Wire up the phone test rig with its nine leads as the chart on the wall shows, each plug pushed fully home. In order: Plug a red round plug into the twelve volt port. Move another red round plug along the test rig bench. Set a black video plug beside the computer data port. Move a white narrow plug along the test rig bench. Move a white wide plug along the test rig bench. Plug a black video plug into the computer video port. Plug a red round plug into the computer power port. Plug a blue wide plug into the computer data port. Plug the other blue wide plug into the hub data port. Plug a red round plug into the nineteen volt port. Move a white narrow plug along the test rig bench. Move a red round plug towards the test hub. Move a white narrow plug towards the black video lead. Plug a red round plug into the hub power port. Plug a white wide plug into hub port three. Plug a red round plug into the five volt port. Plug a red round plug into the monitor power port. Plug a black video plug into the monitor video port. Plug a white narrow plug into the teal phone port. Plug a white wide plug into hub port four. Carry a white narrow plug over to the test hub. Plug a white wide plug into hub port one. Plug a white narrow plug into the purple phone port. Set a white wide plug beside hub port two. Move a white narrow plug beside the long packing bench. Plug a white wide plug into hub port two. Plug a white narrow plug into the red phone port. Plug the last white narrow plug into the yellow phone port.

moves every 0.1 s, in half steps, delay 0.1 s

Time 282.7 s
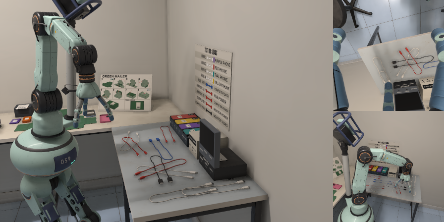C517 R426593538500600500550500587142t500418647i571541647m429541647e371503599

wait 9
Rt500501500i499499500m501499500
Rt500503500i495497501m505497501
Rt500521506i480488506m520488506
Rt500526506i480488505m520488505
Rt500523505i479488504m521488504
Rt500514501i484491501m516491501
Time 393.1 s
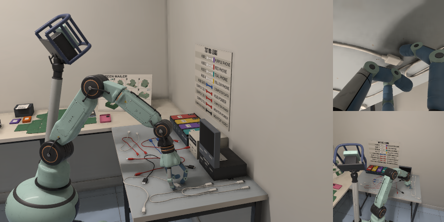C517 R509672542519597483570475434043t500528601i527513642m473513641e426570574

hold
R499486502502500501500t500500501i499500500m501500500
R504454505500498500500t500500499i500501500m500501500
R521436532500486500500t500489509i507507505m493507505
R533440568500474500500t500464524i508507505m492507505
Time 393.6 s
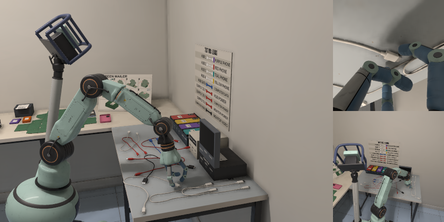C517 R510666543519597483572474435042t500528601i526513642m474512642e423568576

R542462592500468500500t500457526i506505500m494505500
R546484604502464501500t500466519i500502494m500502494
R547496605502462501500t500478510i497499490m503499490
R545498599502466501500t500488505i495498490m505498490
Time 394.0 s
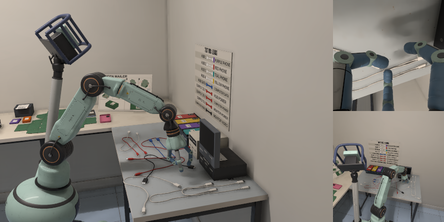C517 R519659563522597488586475455043t500484630i532518642m468518641e426570580

R534498579502476501500t500493501i494497493m506497493
R523500554502486501500t500496500i494497496m506497496
R511500525501494498500m504498499
R504500508501498498500
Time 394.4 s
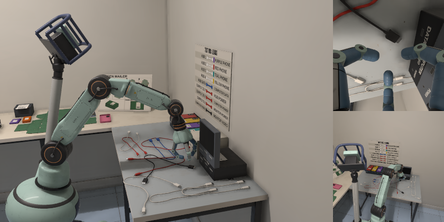C517 R526659578522597492592476469040t500474632i525515633m475514633e429573583

hold
Rm501500500
Rt500509501
Rt500508506
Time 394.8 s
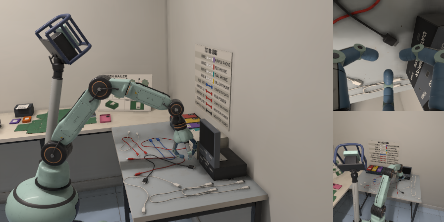C517 R526659579523597492592476469036t500475633i524514632m477514633e429572583

Rt500514500
Rt500519491
Rt500519490
Rt500518489
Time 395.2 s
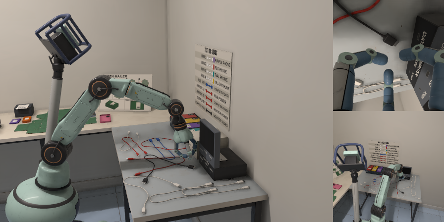C517 R526659579523597493592476469022t500497628i524514632m477514633e429572583

Rt500516487
Rt500515486
Rt500514485
Rt500512486
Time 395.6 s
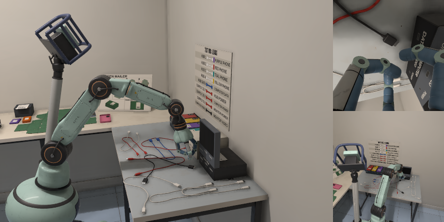C517 R526659579523597493592476469031t500517612i524514632m477514633e429572583

Rt500511487
Rt500507492
hold
R500502500t500501499
